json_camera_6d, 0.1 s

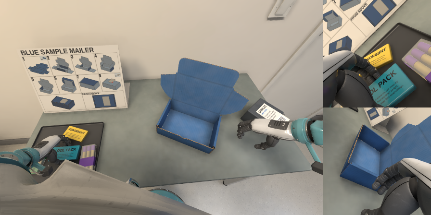R 306 115 471, 0 59 81, -72 -56 40, 42, tips 15 18 124, 21 75 125, 4 75 126. L -400 186 558, 0 59 81, 8 81 -58, 58, tips 15 -9 124, 21 -81 125, 5 -82 125. Base. Head 18 54. Camera 579, 0 -59 -81
{"right": {"position": [0.306, 0.115, 0.471], "rotation": [-0.690, 0.584, -0.428, -0.724, -0.559, 0.404], "gripper": 0.042, "thumb": [0.015, 0.018, 0.124], "index": [0.021, 0.075, 0.125], "middle": [0.004, 0.075, 0.126]}, "left": {"position": [-0.400, 0.186, 0.558], "rotation": [0.997, -0.069, 0.046, 0.083, 0.807, -0.585], "gripper": 0.058, "thumb": [0.015, -0.009, 0.124], "index": [0.021, -0.081, 0.125], "middle": [0.005, -0.082, 0.125]}, "base": [0.000, 0.000, 0.000], "head": [0.315, 0.944]}

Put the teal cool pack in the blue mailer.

{"right": {"position": [0.306, 0.115, 0.471], "rotation": [-0.690, 0.584, -0.428, -0.724, -0.559, 0.404], "gripper": 0.042, "thumb": [0.015, 0.018, 0.124], "index": [0.021, 0.075, 0.125], "middle": [0.004, 0.075, 0.125]}, "left": {"position": [-0.400, 0.187, 0.559], "rotation": [0.997, -0.069, 0.046, 0.083, 0.805, -0.587], "gripper": 0.041, "thumb": [0.015, -0.011, 0.124], "index": [0.021, -0.077, 0.125], "middle": [0.004, -0.078, 0.125]}, "base": [0.000, 0.000, 0.000], "head": [0.315, 0.943]}
